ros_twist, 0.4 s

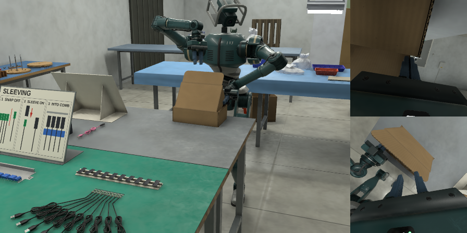R 433 -46 1117, 27 14 -95, 78 -61 13, 30. L 494 122 912, 97 -6 -22, 6 100 2, 2. Base. Camera 2332 595 1436, -88 -37 -31, -38 93 -2

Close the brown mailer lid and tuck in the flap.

right_twist: {linear: {x: 0.074, y: 0.052, z: 0.003}, angular: {x: -0.21, y: 0.24, z: 0.65}}
right_gripper: {position: 0.030}
left_twist: {linear: {x: 0.000, y: 0.000, z: 0.000}, angular: {x: 0.00, y: 0.00, z: 0.00}}
left_gripper: {position: 0.000}
cmd_vel: {linear: {x: 0.000, y: 0.000}, angular: {z: 0.000}}
